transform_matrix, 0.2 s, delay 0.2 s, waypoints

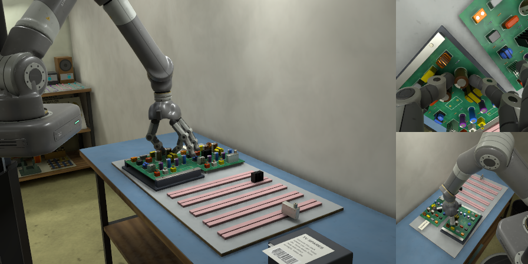R 389 341 876, 5 0 -100, 98 -17 5, 24, tips 0 -25 175, 30 97 176, 0 22 178, -30 95 176. Base. Camera 580 -985 1301, -6 96 -27, 100 5 -3
matrix: 0.171 0.984 0.045 0.389 0.985 -0.171 -0.002 0.341 0.005 0.045 -0.999 0.876; gripper: 0.024; thumb: 0.000 -0.025 0.175; index: 0.030 0.097 0.176; middle: 0.000 0.022 0.178; ring: -0.030 0.095 0.176
base: 0.000 0.000 0.000

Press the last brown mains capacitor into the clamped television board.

matrix: 0.165 0.985 0.051 0.412 0.986 -0.165 -0.002 0.328 0.007 0.051 -0.999 0.918; gripper: 0.023; thumb: 0.000 -0.024 0.175; index: 0.030 0.095 0.176; middle: 0.000 0.021 0.177; ring: -0.030 0.094 0.176
